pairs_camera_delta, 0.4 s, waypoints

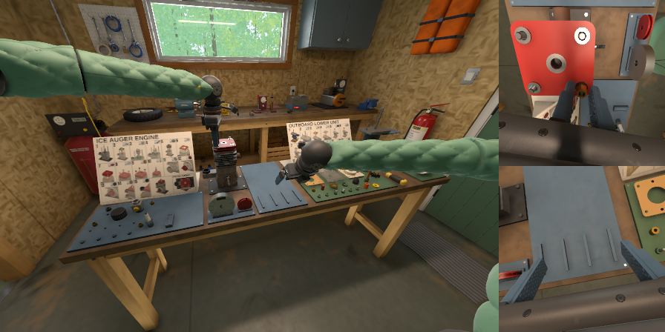R 169 56 682, -14 43 89, 97 -13 22, 106. L -141 -101 709, 0 86 50, 3 50 -86, 21. Base. Camera 517, 0 -86 -50

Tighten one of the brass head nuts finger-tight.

R: position x=+0 y=+0 z=+0 | L: position x=+0 y=+0 z=-1 rotation rx=-0.2 ry=-15.5 rz=-8.9 | base forward=+0 left=+0 turn_left=+0.0
